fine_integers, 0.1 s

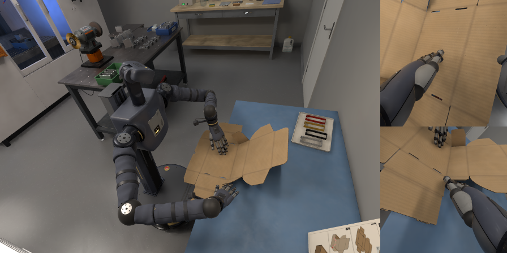R 553 -277 850, 1 3 -100, 19 98 4, 28, tips 55 104 74, 25 140 101, 4 153 102, -17 142 102, -40 123 85. L 411 106 844, -23 22 -95, -70 64 32, 31, tips 56 -104 74, 26 -144 97, 4 -155 100, -17 -145 97, -40 -121 88. Base. Camera 676 -713 1783, -33 66 -67, 93 34 -12
55278,-27745,84961,2965,31176,560,2767,5507,10421,7421,2549,14041,10085,433,15336,10213,-1717,14166,10163,-3968,12294,8508,41056,10617,84393,12066,-27262,-4557,3098,5551,-10356,7426,2637,-14369,9711,411,-15541,9978,-1750,-14478,9735,-3950,-12079,8800,0,0,0

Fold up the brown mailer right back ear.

53518,-26425,87993,3342,31340,-2130,2870,5504,10424,7417,2741,14406,9473,420,15322,10243,-1720,14447,9783,-3972,12292,8510,40908,10896,83727,11838,-26919,-5234,1644,5636,-10333,7436,2637,-14376,9671,597,-14580,10991,-1744,-14481,9730,-4006,-12291,8509,-4,3,-2
